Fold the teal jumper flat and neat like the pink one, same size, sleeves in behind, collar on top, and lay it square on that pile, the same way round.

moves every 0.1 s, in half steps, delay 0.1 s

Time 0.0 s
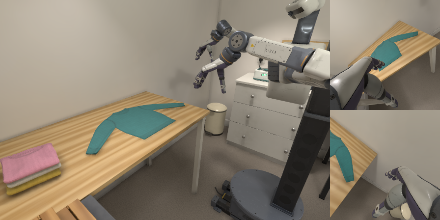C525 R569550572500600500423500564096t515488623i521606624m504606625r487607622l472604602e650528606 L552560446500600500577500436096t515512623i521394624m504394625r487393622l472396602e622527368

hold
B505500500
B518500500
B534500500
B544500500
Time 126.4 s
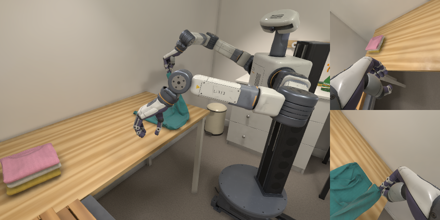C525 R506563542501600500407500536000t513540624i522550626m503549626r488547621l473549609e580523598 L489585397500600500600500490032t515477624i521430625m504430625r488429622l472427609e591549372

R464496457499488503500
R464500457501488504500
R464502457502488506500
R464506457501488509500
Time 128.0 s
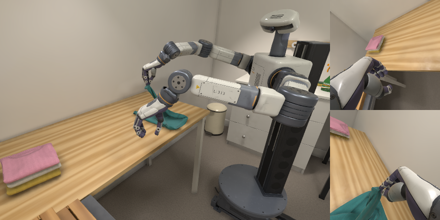C525 R476575505485599501401485505000t513541624i522550626m502548626r488547621l473549609e564535565 L489585397500600500600500490032t515477624i521430625m504430625r488429622l472427609e591549372

R477530472
R483526478498496501500
R487520484
R493510493500498500500
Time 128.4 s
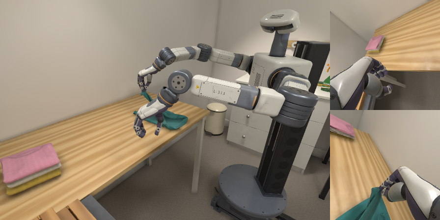C525 R471581500485599500401485501000t513541624i522550626m502548626r488547621l473549609e562539558 L489585397500600500600500490032t515477624i521430625m504430625r488429622l472427609e591549372

hold
R500500500
hold
R500500500
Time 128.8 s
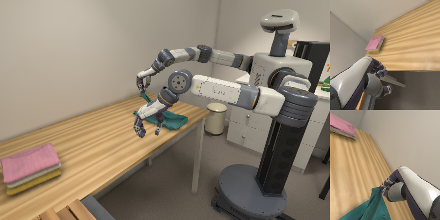C525 R471582499485599500401485500000t513541624i522550626m502548626r488547621l473549609e562540558 L489585397500600500600500490032t515477624i521430625m504430625r488429622l472427609e591549372

hold
hold
R500498500
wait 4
R503508508
R507516514
R510524522
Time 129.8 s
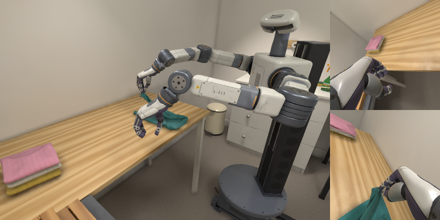C525 R471583501485599500401485500000t513541624i522550626m502548626r488547621l473549609e562540560 L489585397500600500600500490032t515477624i521430625m504430625r488429622l472427609e591549372

R511528524
R510534529
R510538529
R505540530
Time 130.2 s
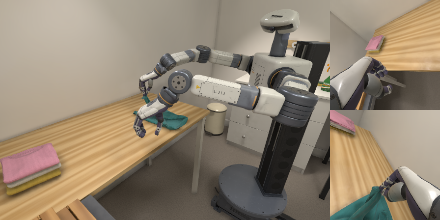C525 R474590507485599500401485500000t513541624i522550626m502548626r488547621l473549609e563542568 L489585397500600500600500490032t515477624i521430625m504430625r488429622l472427609e591549372

R502540528500504500500
R499540527500508500500
R496542527500510500500
R492542527500512500500
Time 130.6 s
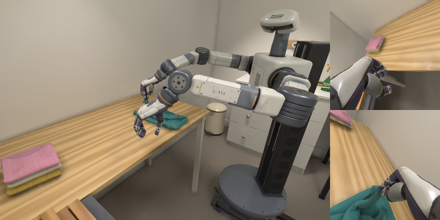C525 R473599513485599501401485505000t513541624i522550626m502548626r488547621l473549609e563546571 L489585397500600500600500490032t515477624i521430625m504430625r488429622l472427609e591549372

R490542528500512500500
R487542528500512500500
R487542528500510500500
R486542526501510502500
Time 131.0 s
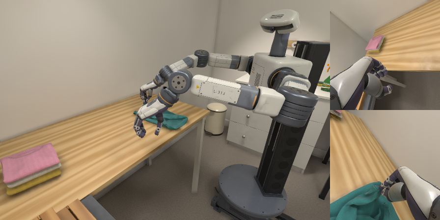C525 R471608519485599502402485513000t513541624i522550626m502548626r488547621l473549609e562551572 L489585397500600500600500490032t515477624i521430625m504430625r488429622l472427609e591549372

R484540527501510502500
R485540524500508500500
R482540524500508500500
R481538522500508500500
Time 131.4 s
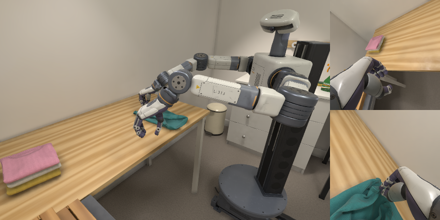C525 R467617524485599503403485520000t513541624i522550626m502548626r488547621l473549609e562556570 L489585397500600500600500490032t515477624i521430625m504430625r488429622l472427609e591549372

R484534520500506500500
R487526516500506500500
R489518512
R494510506
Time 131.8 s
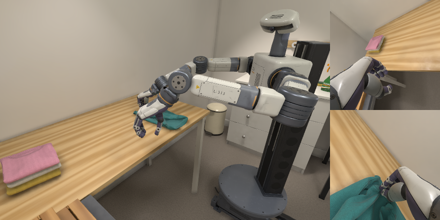C525 R464623528485599503404485524000t513541624i522550626m502548626r488547621l473549609e562560568 L489585397500600500600500490032t515477624i521430625m504430625r488429622l472427609e591549372

hold
hold
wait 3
R500504500t507535482i496479490m503490494r500501500
R500506500t505523489i498490495m502497496r500504500l498505501
